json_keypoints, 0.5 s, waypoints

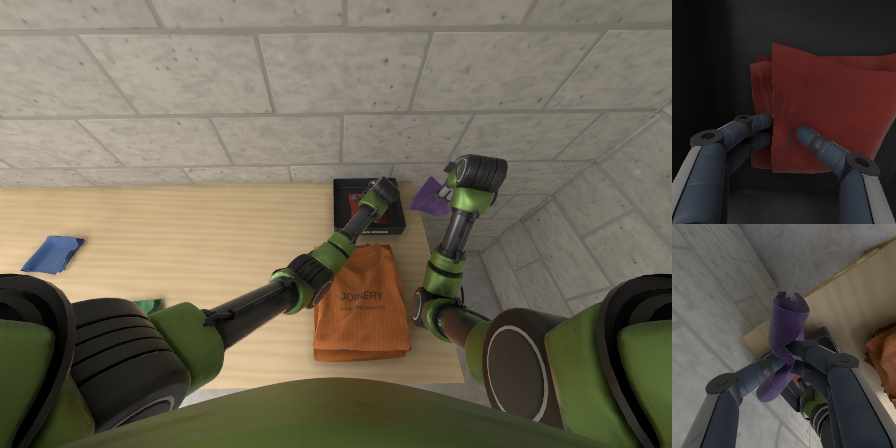R 565 -340 222, 26 0 -97, -86 45 -23, 0, tips 0 -5 141, 12 7 144, -12 7 144. L 616 -144 21, 1 0 -100, 100 2 1, 27, tips 0 22 144, 12 -21 145, -12 -22 145. Base. Head 0 58. Camera 103 -2 771, 53 0 -85, 0 -100 0
{"right": {"points": [534.5, -340.4, 338.1, 573.8, -344.3, 224.4, 556.6, -335.3, 219.9], "thumb": [0.0, -5.5, 141.2], "index": [11.5, 7.1, 144.1], "middle": [-11.5, 7.3, 143.7]}, "left": {"points": [615.5, -144.4, 141.5, 639.6, -143.7, 21.7, 593.1, -144.8, 21.3], "thumb": [0.0, 22.1, 143.7], "index": [11.5, -21.5, 145.2], "middle": [-11.5, -21.5, 145.3]}, "base": [0.0, 0.0, 0.000], "head": [0.000, 1.011]}

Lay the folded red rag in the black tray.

{"right": {"points": [534.6, -340.4, 337.9, 573.9, -344.3, 224.2, 556.7, -335.3, 219.7], "thumb": [0.0, 8.8, 133.4], "index": [11.5, -5.1, 138.3], "middle": [-11.5, -4.8, 138.0]}, "left": {"points": [612.9, -144.6, 140.9, 643.9, -143.7, 21.1, 583.5, -145.1, 20.7], "thumb": [0.0, 27.9, 145.3], "index": [11.5, -29.9, 146.9], "middle": [-11.5, -28.7, 147.2]}, "base": [0.0, 0.2, 0.000]}
